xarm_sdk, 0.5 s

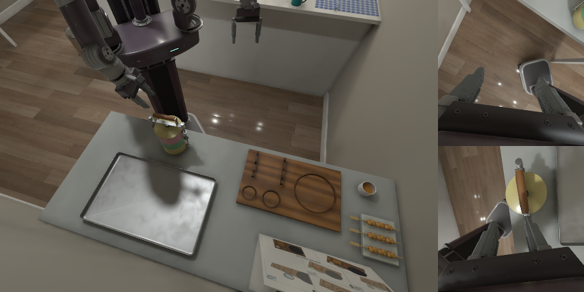R 376 -128 295, 5 33 -94, 73 -65 -19, 47. L 276 368 322, 28 -15 -95, -41 -91 2, 94. Base. Camera 976 -122 890, -43 21 -88, 46 89 -1
right.set_servo_cartesian([376.0, -127.7, 295.2, -168.7, -15.6, 45.3])
right.set_gripper_position(424)
left.set_servo_cartesian([276.3, 367.6, 322.1, 178.8, -18.7, -24.0])
left.set_gripper_position(850)
base.move(0.0, 0.0, 0.0)

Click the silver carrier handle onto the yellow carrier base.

right.set_servo_cartesian([352.8, -132.3, 301.6, -168.3, -15.2, 45.4])
left.set_servo_cartesian([276.4, 367.7, 322.1, 178.9, -18.8, -24.1])
base.move(-0.1, -0.1, 0.0)
